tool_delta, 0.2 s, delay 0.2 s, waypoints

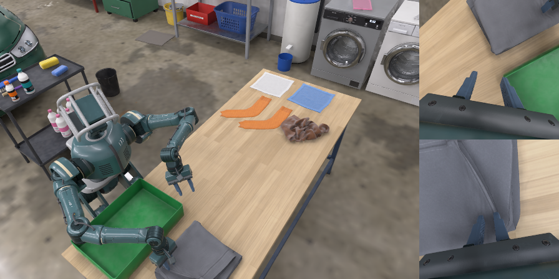R -227 1292 576, 15 98 -11, -59 0 -81, 20. L -155 1139 848, 27 94 -21, -96 24 -17, 49. Base. Camera 1350, -3 69 72, 100 4 0

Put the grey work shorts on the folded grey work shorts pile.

R495502509 L500500500 B500500500
